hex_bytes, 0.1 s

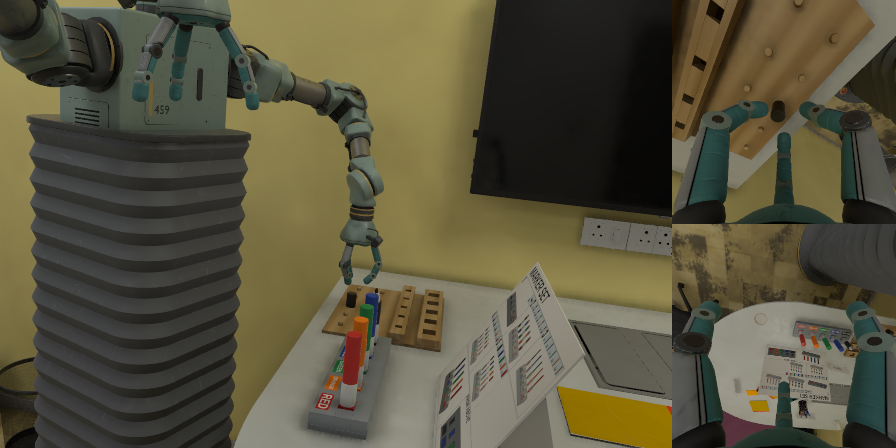R -191 17 796, 0 100 0, 52 0 85, 142, tips 0 -82 147, 71 41 147, -71 41 147. L 87 438 1403, -1 100 0, -58 0 -81, 42, tips 0 29 146, 25 -15 147, -25 -14 146. Base. Camera 534, 2 21 98, 100 -9 0

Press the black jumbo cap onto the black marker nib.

8008047FF8008008000008008008008008008008008008007D87C885D7FB813800B44800800800800800800800800800800800800
